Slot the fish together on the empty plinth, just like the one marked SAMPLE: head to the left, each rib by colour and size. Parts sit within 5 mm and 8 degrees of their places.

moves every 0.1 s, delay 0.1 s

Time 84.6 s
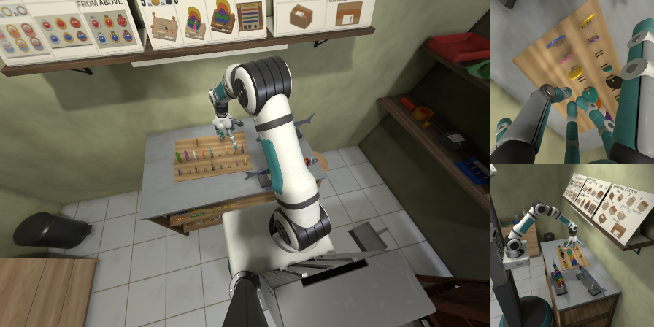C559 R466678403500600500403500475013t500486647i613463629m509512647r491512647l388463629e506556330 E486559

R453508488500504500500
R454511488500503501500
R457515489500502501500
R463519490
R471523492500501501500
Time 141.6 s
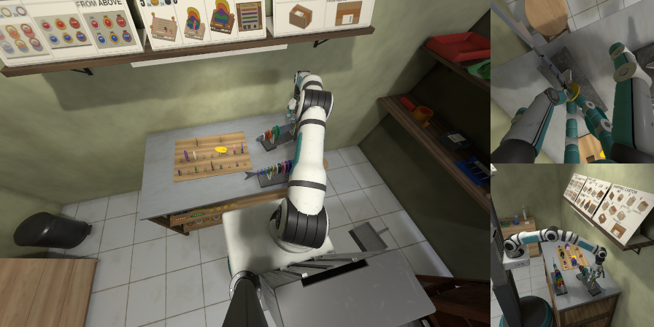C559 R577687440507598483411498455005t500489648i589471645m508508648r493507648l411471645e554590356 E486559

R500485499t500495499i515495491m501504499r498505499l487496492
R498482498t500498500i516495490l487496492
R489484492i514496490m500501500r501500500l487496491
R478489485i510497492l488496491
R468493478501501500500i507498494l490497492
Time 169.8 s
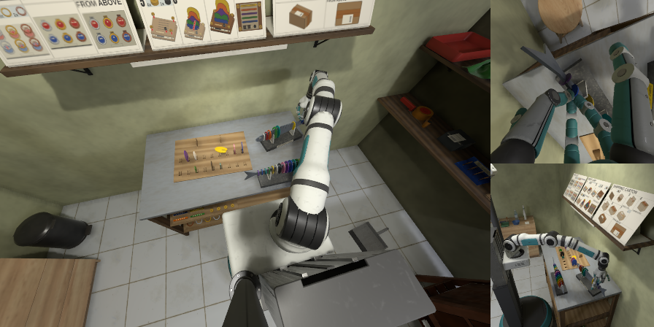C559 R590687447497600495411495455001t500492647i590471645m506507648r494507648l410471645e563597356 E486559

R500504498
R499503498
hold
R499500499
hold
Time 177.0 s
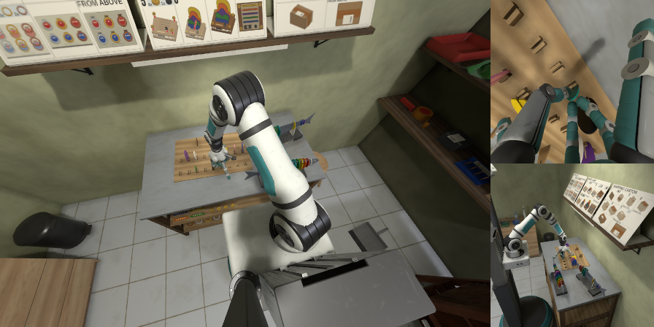C559 R463711376500600500402500481013t500485647i613463629m509512646r492512647l387463629e497563331 E486559

Rt500504500m499498501r502497500
R501500499t500505500m498497501r503496500
Rt500506500r503495500
R501500500t500506500m496495500r503495500
Rt500506499m496495499r504494501
R501498499t500501500m495494501r504495502
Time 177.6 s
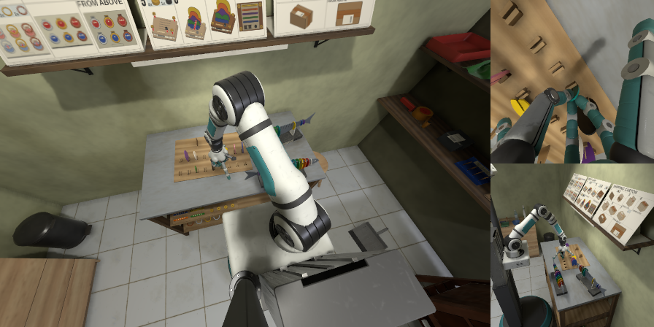C559 R463711377500600500402500481004t500492647i613463629m507509648r494508648l387463629e497563331 E486559

R501496499t500503498m496496499r503496497
R501493499t500507496i498501501m495495495r505494493l502501502
R501488500t500510494i494502505m494494493r506493492l506502505
R502484499t500509495i494502505m495495494r506494494
R502483499t500507496i494502505l506502505
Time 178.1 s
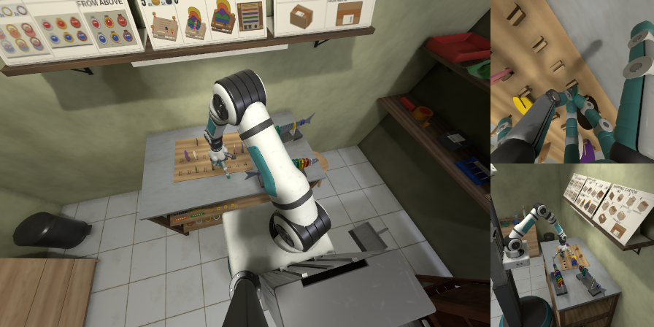C559 R463707377500600500402500481001t500493647i609465632m506508648r494507648l391464632e498560329 E486559

R501484499i494502505l506502505
R501490499i494502505l506502505
Ri494502504l506502504
Ri494502504l506502504
Ri494502504l506502504
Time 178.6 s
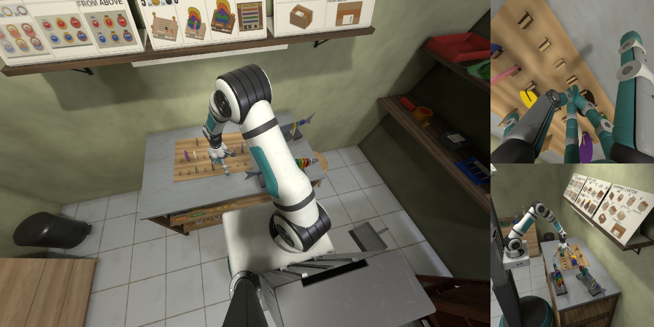C559 R463702376500600500402500481002t500493647i600468639m506508647r494507648l399467639e499557327 E486559

R502497500i493502504l507502504
R504488501
R509478502
R519471505500500500500i497501501l503501501
R530470509t500507496i497501501l503501501
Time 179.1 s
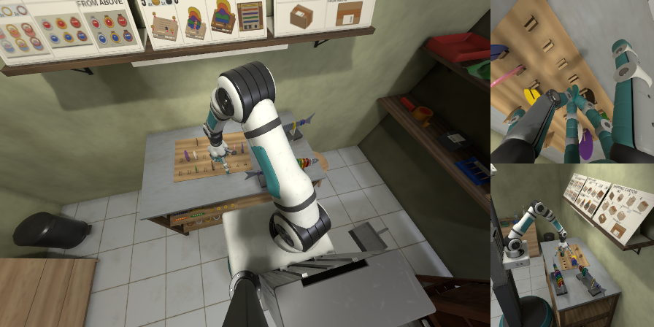C559 R466696377500600500402500481002t500493647i593470644m506508647r494507648l407470643e504552324 E486559

R539473513499498500500i497501501l503501501
R545478514499496500500
R547483515500496500500
R547486516500497499500
R548489516500497499500
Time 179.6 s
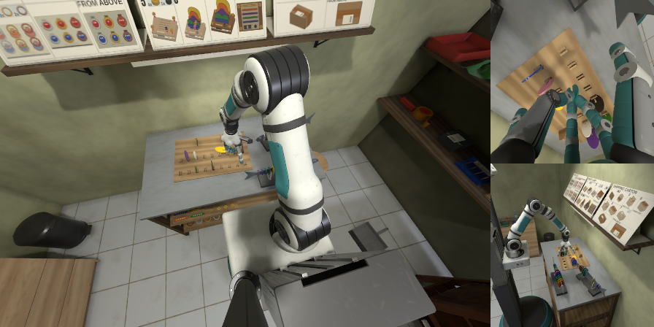C559 R488684385499600499403499476002t500493647i589471645m506508647r494507648l410471645e518545323 E486559

R549491516500496500500
R549492516500496500500
R549493517500497499500
R549494517500497499500
R548496517499496500500
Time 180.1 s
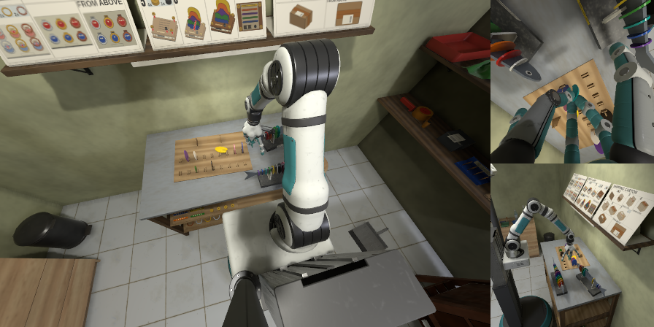C559 R515679395499600499405499470002t500493647i589471645m506508647r494507648l410471645e530545325 E486559

R548496517500496500500
R549497517500497499500
R548497518500497499500
R548498519500496500500
R547498520500496500500
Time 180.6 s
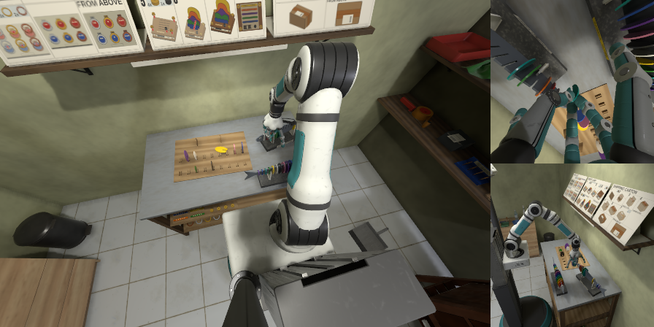C559 R541678405499600498407498463002t500493647i589471645m506508647r494507648l410471645e541548331 E486559

R547498521500497500500m494495496r505494496
R546498522500497499500
R546499522500496499500
R545499524500496500500
R543499526500497500500
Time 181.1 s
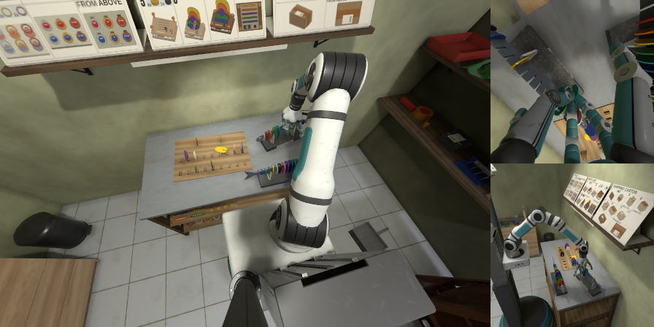C559 R567678418499600497410498456002t500493646i589471645m506508647r494508648l410471645e552558339 E486559

R541500529500498500500
R537500532
R529499536501499499500
R520499537
R507499532
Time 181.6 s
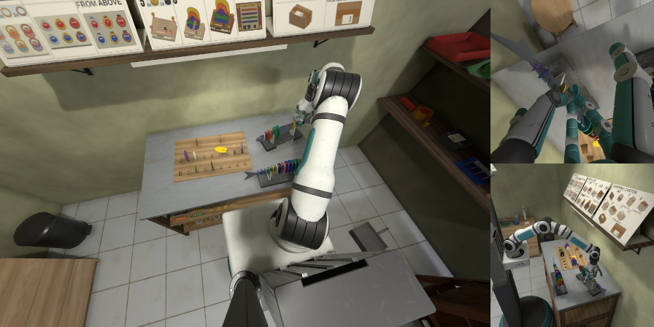C559 R586678436499600496412497453002t500493646i589471645m506508647r494508648l410471645e560577349 E486559

R498499524
R496501513
R498505503
R500505499
R500502499t500507496r506495496
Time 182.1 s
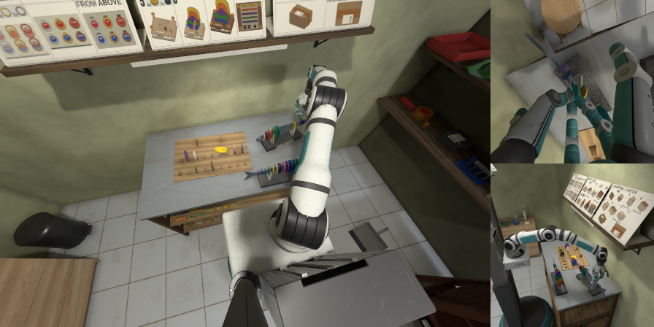C559 R587680445499600497412498453002t500493646i589471645m506508647r494508648l410471645e560586353 E486559

R500501499
hold
Rm495494496
hold
hold
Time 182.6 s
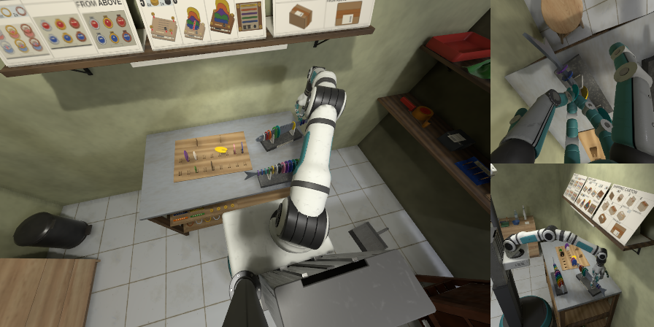C559 R587680445500600497412498453002t500493646i589471645m506508648r494508648l410471645e561586353 E486559

hold
R499498498
R498498498
R498499498m494494495
hold
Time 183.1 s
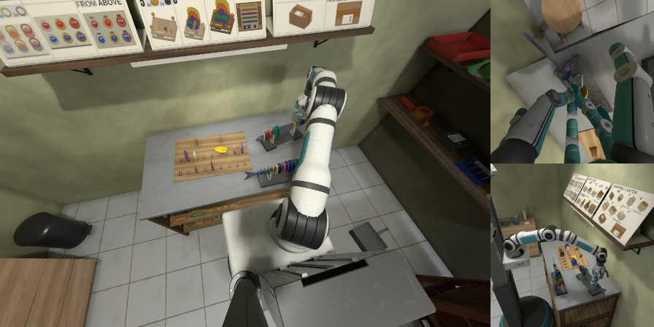C559 R586680445500600497412498453002t500493646i589471645m506508648r494508648l410471645e560585353 E486559

hold
hold
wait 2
Rm493494495r505494496
hold
Rm495494496
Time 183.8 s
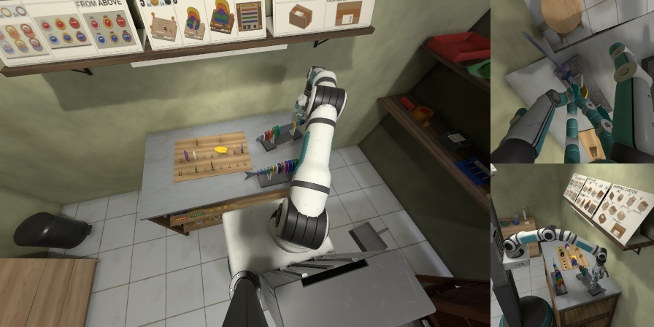C559 R586680445500600497412498453002t500493646i589471645m506509647r494508648l410471645e560585353 E486559

hold
hold
R500501499500501501500
R500503499501501502500
R500507499
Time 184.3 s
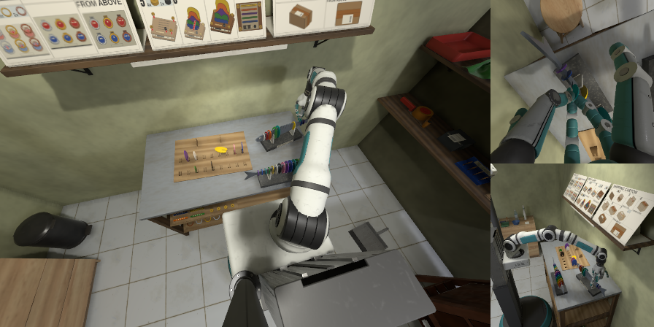C559 R586681445498600497411497454002t500493646i589471645m506508647r494508648l410471645e561586353 E486559

R500510498500500501500m494493495
R500510498
R500507499
R500505499
R499505499
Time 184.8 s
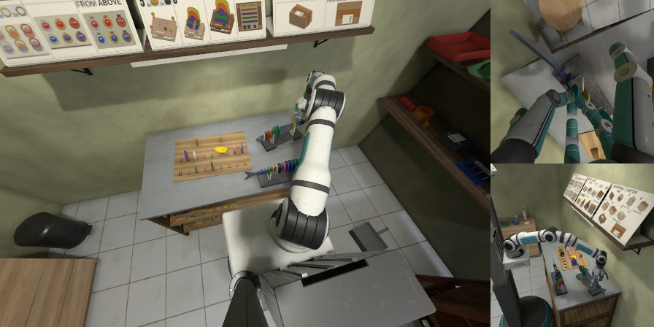C559 R586686445497600497411496454002t500493646i589471645m506508647r494508648l410471645e561589354 E486559

R499505499m493494495r505495496
R499505499
hold
R500500499m495493496
hold
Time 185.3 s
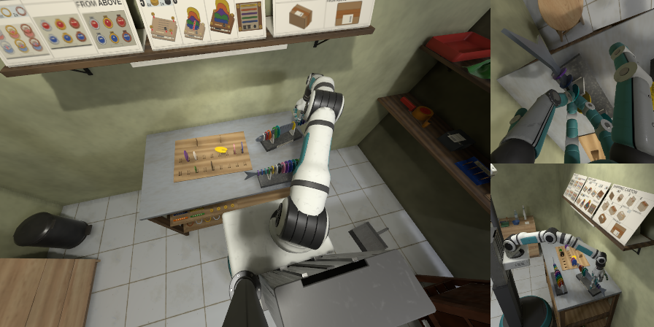C559 R586689445497600497411496454002t500494646i589471645m506509647r494508648l410471645e561590355 E486559

hold
hold
Rt500503498m497497498r503497498
Rt500501500m500500499r501500500
Rt500499500m500501500r500501500
Rm501501500r499501500
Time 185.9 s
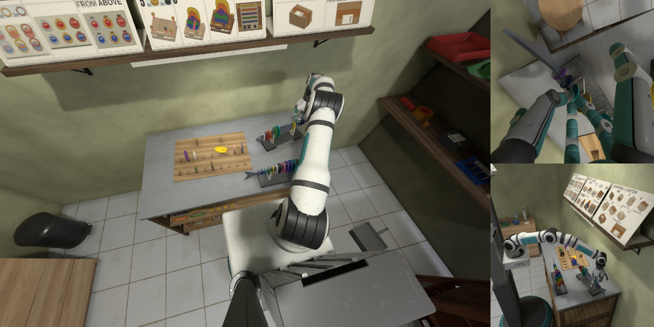C559 R586689445497600497411496454004t500492647i589471645m507509647r493509649l410471645e561590355 E486559

Rt500499499
Rt500499499m501501500r499501499
Rt500495500i502500499m503505500r498504499l498500499
Rt500493500i511496494m504506500l489496494
Rt500495500i516495491r499502499l484495491
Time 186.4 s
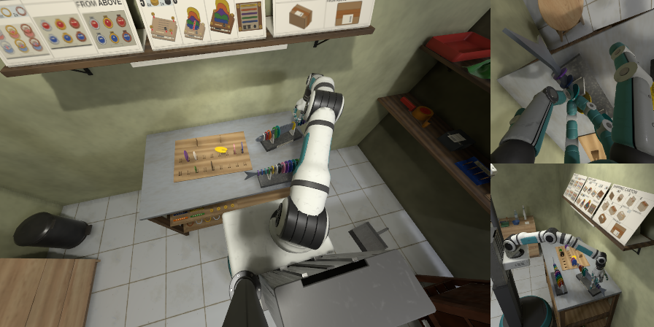C559 R586689445497600497411496454012t500488646i592470644m509512647r491512648l408470643e561590355 E486559

Rt500498500m501502500l487496492
R500496499i512496491m499498499r501499499l488496491
R500493499i509497493m498497500l491497493
R499488498i507498494l493498494
R499484498
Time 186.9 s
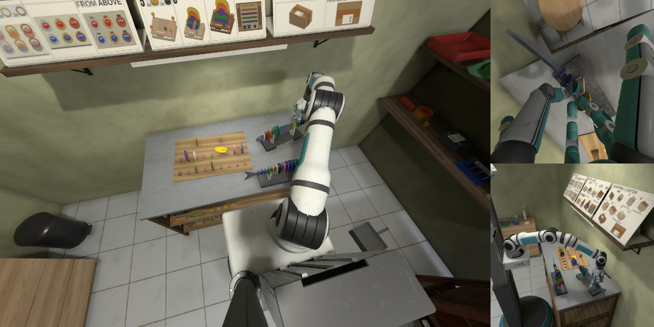C559 R586686445497600497411496454013t500485646i611464631m509512647r491512647l389464631e561588354 E486559

R494482496i502499498l498500498
R483483491l497499497
R471485485
R460488480500501500500
R453492478l497499497
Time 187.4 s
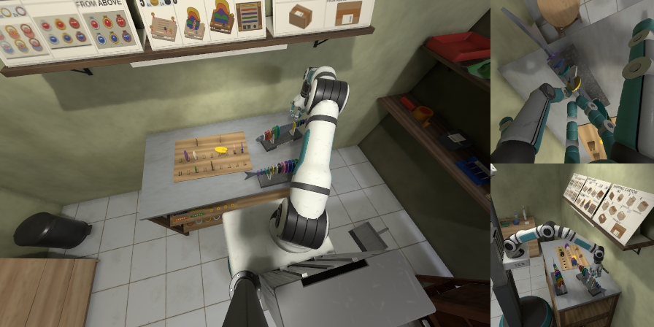C559 R574678439497600498411496455012t500485646i613463629m508512647r491512647l389464631e555574349 E486559

R451494477500502500500
R452496476500503500500
R452497476500503500500
R452498476500503500500
R451498476500503500500
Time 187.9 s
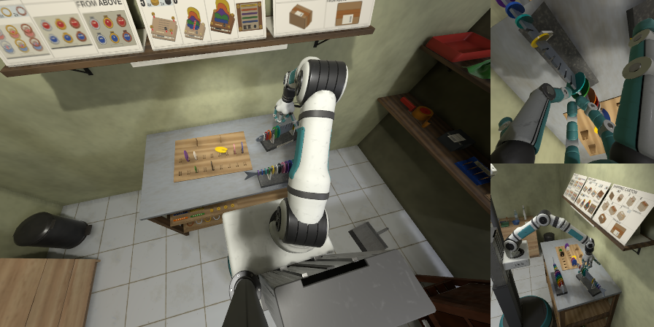C559 R548677427498600499409497459012t500485646i613463629m508512647r491512647l389464631e543559341 E486559

R451499477500503500500
R452499477500503500500
R452499476500503500500
R452499476500503500500
R453499476499503500500
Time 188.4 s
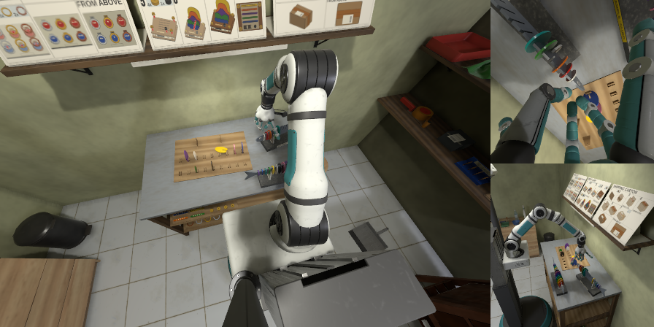C559 R521677414499600499406499465012t500485646i613463629m508512647r491512647l389464631e531552334 E486559

R453499477500503500500
R452500477500503501500
R452501477500503501500
R453502477500503500500
R453501477500503500500
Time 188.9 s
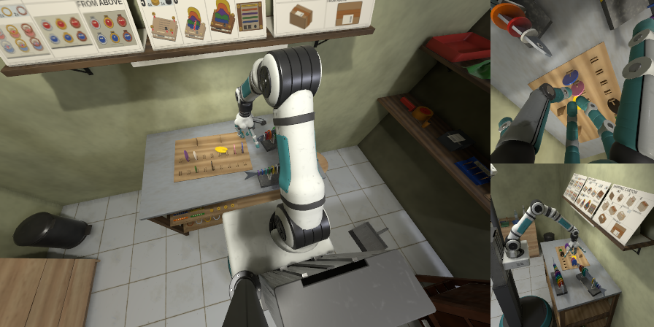C559 R494677401499600499404499471012t500485646i613463629m508512647r491512647l389464631e520549328 E486559

R453502477500503500500
R453503477500503501500
R453505476500503501500
R453505477500503500500
R453506477500503500500
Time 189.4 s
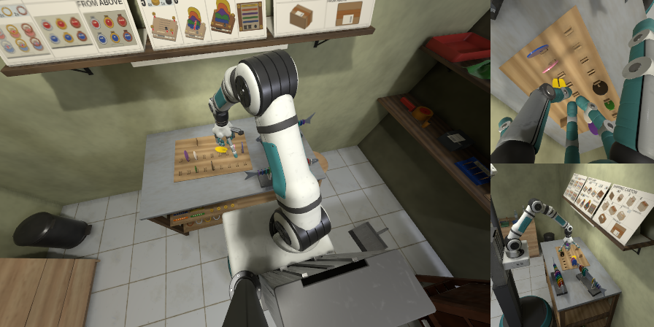C559 R467680389500600500403500476012t500485646i613463629m508512647r491512647l389464631e507550324 E486559

R454508477500503501500
R455510477500502501500
R455512477500502500500
R456516478500502500500
R457520479
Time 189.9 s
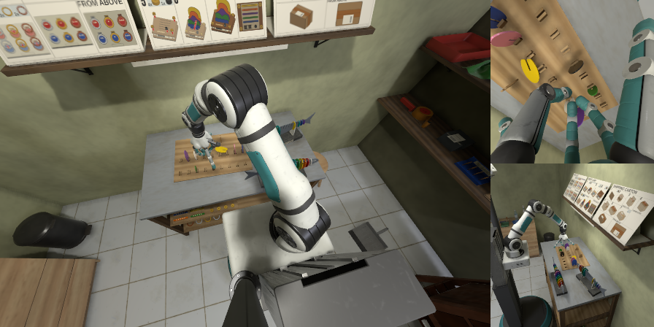C559 R441687377501600500402501481012t500485646i613463629m508512647r491512647l389464631e494556321 E486559

R462525481
R470529484
R480529490
R490524495
R498516497
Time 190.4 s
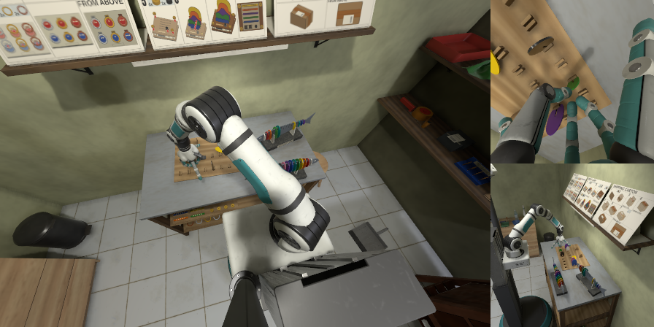C559 R426702370501600500402501481012t500485646i613463629m508512647r491512647l389464631e482568322 E486559

R500506498
R501500499
hold
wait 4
R502499500
R503499500
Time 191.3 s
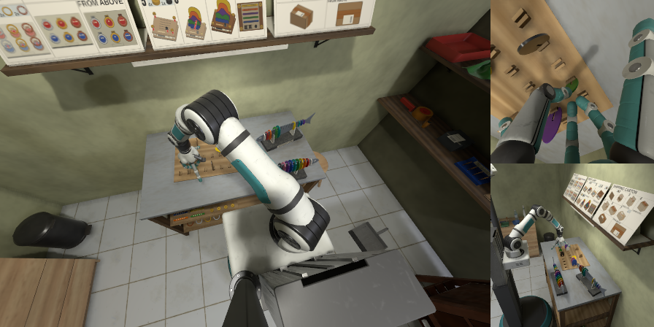C559 R426704370500600500402500481012t500485646i613463629m508512647r491512647l389464631e482569323 E486559

hold
hold
hold
R501505499
R501511499
R501511499
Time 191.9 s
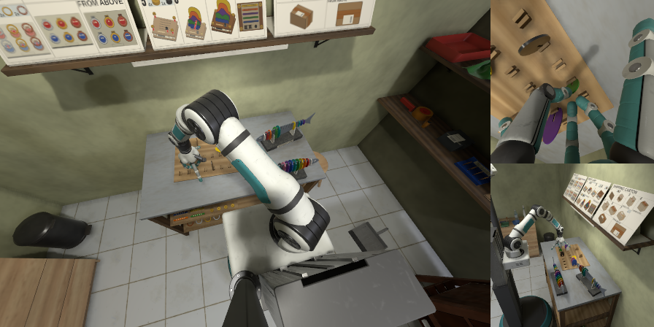C559 R426706370500600500402500481012t500485646i613463629m508512647r491512647l389464631e481571323 E486559

R501507500
hold
R501500499
R501499499
hold
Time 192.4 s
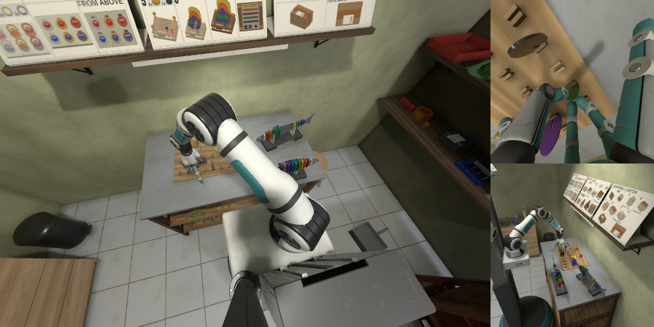C559 R426709370500600500402500481012t500486646i613463629m508512647r491512647l389464631e480572324 E486559

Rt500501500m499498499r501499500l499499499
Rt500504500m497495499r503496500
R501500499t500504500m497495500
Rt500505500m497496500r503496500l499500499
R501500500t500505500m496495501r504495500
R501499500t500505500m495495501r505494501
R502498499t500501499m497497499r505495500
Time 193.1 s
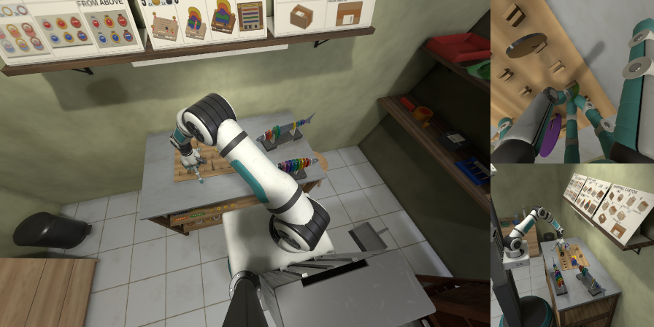C559 R426709370500600500402500481003t500491647i613463629m506507649r493508649l389464631e480572324 E486559

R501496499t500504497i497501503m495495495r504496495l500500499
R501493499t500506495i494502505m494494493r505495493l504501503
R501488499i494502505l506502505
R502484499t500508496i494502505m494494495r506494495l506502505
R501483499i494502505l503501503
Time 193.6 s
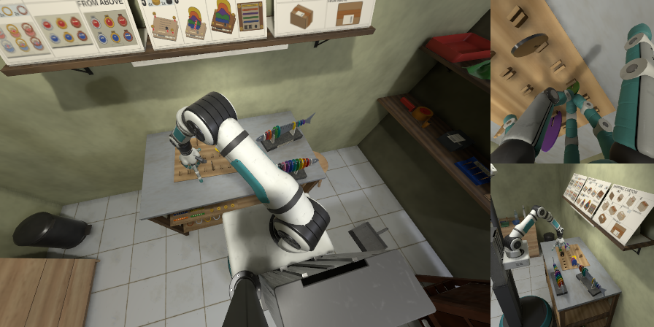C559 R426706369500600500402500481001t500491646i607465634m506506647r493506647l397466637e482569323 E486559

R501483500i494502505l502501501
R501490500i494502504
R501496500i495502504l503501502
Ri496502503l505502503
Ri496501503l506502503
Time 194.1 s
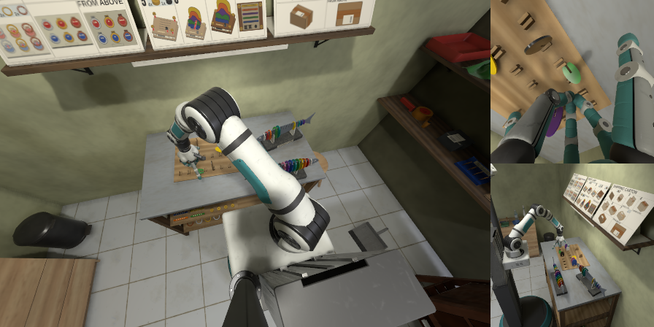C559 R426701370500600500402500481000t500494645i600468640m506504647r494505647l401468640e483567322 E486559

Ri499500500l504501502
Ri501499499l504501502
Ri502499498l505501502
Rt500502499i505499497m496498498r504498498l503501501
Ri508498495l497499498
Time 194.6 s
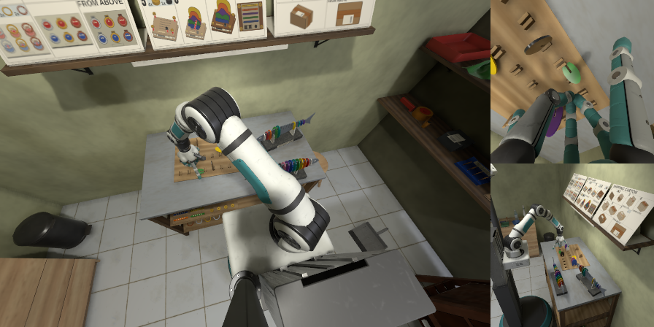C559 R426701370500600500402500481000t500494645i595469643m506504647r494505647l409470644e483567322 E486559

R502500499i509497493l493498497
R507509495500497500500t500500499m497499498r503500498l491497495
R513520491500494500500t500496500i506498495m500503499r500503499l488496492
R512525494t500493501i512496490m502506500r499506500l485495489
R508524500t500493501m502506500r498506500
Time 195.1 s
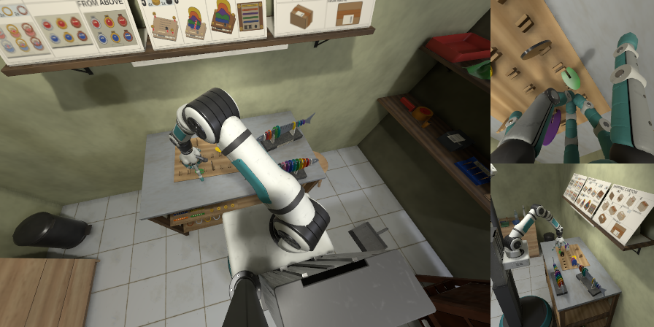C559 R430707367500600500403500476002t500491645i601467639m507506647r493507646l398467638e482569323 E486559

R505519501i509497492r499504500l492498493
R502513500
R501509500i502499498
R501506500m500501500
R501504499i501500499
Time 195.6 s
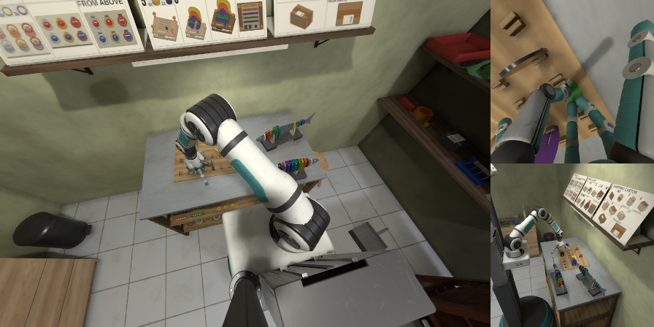C559 R431716368500600500403500476011t500485646i612463629m508510646r492511646l388464629e480574325 E486559

R501504499
R502504496500499500500m500503501r499502501
R503504493m500504502r499503502
R504504491500500500500m501505502r499505502
R504504489m503505503r500506503
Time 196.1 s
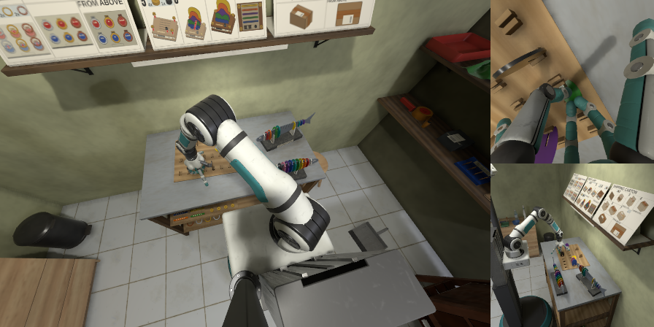C559 R430716367499600500403499475009t500485646i613463629m506509645r490508645l387464629e480574325 E486559

R505505488m504505503
R505507488m504505503r502506503
R504509489m504505503
R505511490m504506503r506507503
R505512491m505506504r508509503
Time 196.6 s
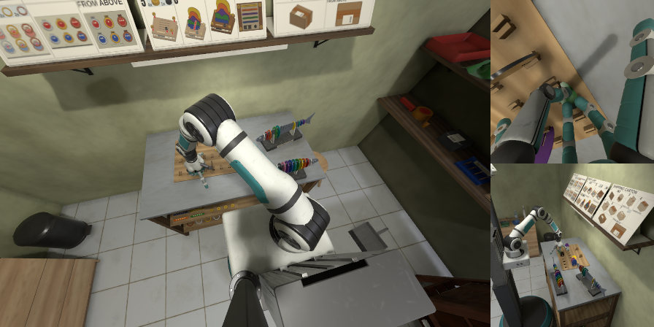C559 R430716364498600502403498476013t500485646i613463629m507510645r483506645l387464629e479572323 E486559

R506513491r510510503
R506514491m505507504r511511504
Rm503505503r508511504
Rm499499499r500512505
Rt500499501m497496498r498513506
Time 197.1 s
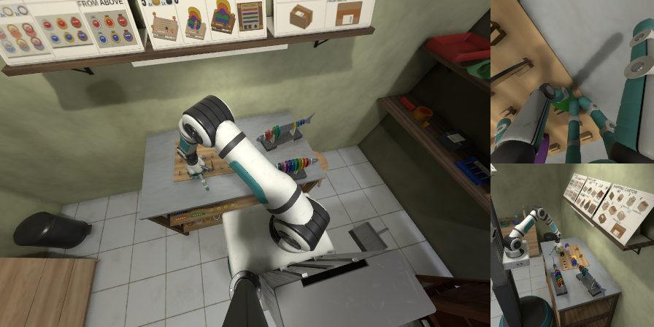C559 R432719362500600501403500475013t500486646i613463629m512516649r500510644l387464629e479574324 E486559

Rr497513505
Rr495512506
Rt500498502r493512506
Rt500497502r492512506
Rr490513507
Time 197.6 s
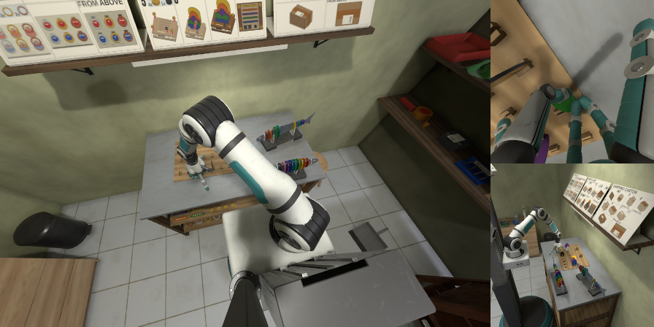C559 R432719362500600500403500475013t500487646i613463629m512515649r500512645l387464629e478574324 E486559

Rt500496502r489512507
Rr487512507
Rt500495502r486513507
Rr485513507
Rr485512507
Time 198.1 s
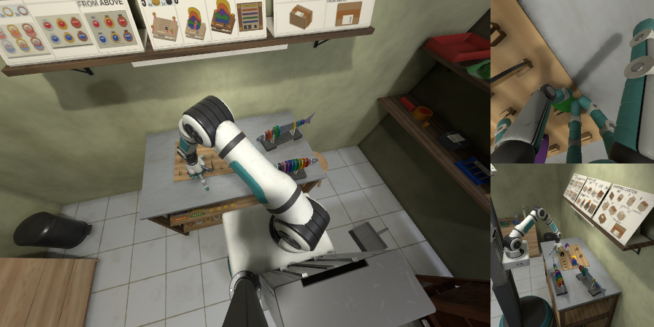C559 R432719362500600500403500475013t500487646i613463629m511514648r498513645l387464629e478574324 E486559

Rr484512507
Rt500501500m499499499r492501502
Rt500502499r492500502
Rr492498502
R502499500t500502499r492497501
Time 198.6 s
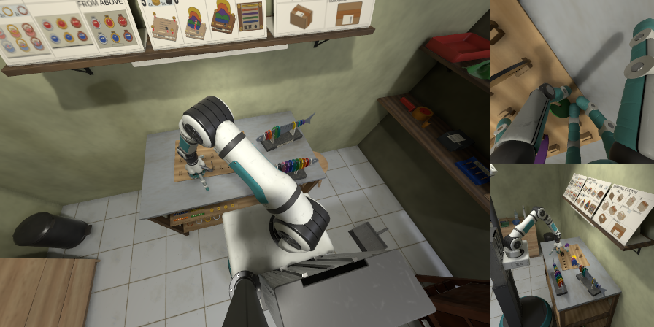C559 R432719362499600500403499475017t500484647i613463629m509512647r492518648l387464629e479574324 E486559

R502495500r492496501
R502489502r493496500
R500483505r496496500
R497479514r498497499
R495478523r504498499
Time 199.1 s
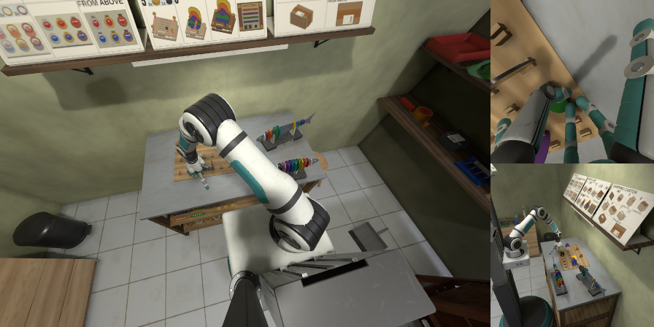C559 R431714364500600500403500475016t500486646i613463629m509512647r484513649l387464629e481571323 E486559

R495483522r506499498
R497489516r506500499
R499494508r504500499
hold
hold
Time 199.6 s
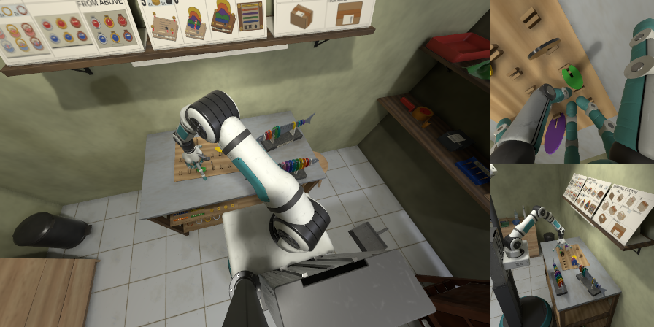C559 R429707373500600500403500475013t500486646i613463629m509512647r491512647l387464629e482571325 E486559

hold
hold
R500503505498502507500
R499508510497504514500
R502512510496504517500
R503512506497504516500
